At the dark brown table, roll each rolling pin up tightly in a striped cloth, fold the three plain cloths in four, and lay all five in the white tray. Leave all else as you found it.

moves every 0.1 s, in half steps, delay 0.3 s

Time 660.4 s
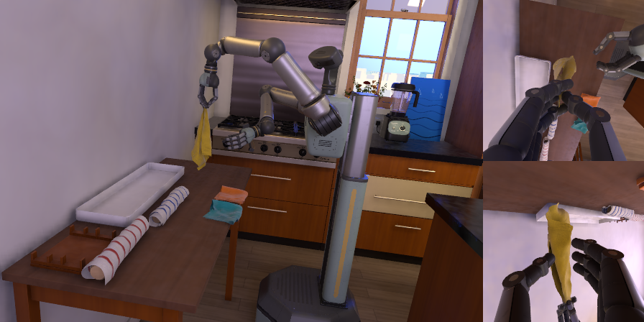C516 R492592668416531455547500412025t500478644i523521646m500521646r477522646e548536774 L465548654495600504600505497000t500506645i523506644m500491649r477502644e533483608

R489496521500482500500e544500534 L509504495499500492500e503502521
R489494521500482500500e540500530 L509502495499498494500
R489494519500482500500e537500527 L509504495499498494500
R487494518500482500500e532504520 L509504495499500492500
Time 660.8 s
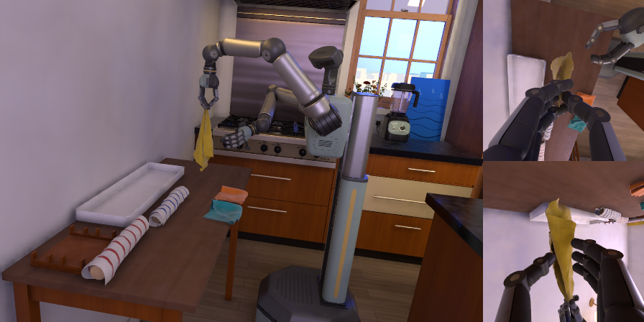C516 R489591673423531444559500419026t500478645i523521647m500521647r477521646e558536783 L467549653501600504600499498000t500506645i523506644m500491649r477502644e534482610

R487496518500484500500e528510518 L509506493499500492500
R489498519500484500500e524510515 L509504495501498492500
R489496519500482500500e520504513 L509504495501498492500
R487494518500482500500e517504510 L509504493499500494500
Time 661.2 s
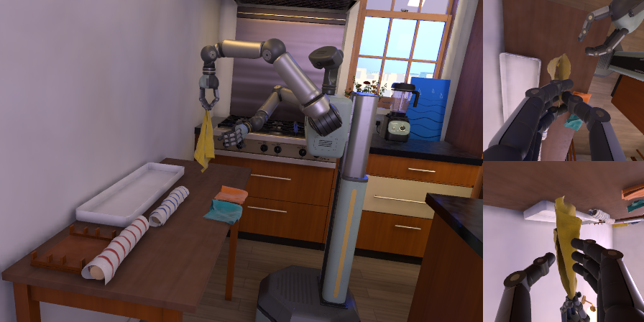C516 R486591677431531434569500428026t500478645i523521647m500521647r477521646e566537788 L468550652507600503600493498000t500506644i523506644m500491649r477502644e535483614

R490496517502484500500e511506508 L509504495499500494500e495514520
R495498509500490500500 Le494512515
hold
L504500497
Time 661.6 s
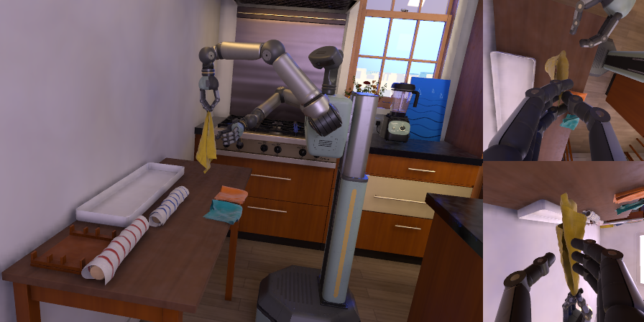C516 R484590682440531426578500437026t500478645i523521647m500521647r477521646e570538791 L469551652512599503599488499000t500505644i523506644m500491650r477502644e534485617

hold
hold
hold
L503500496
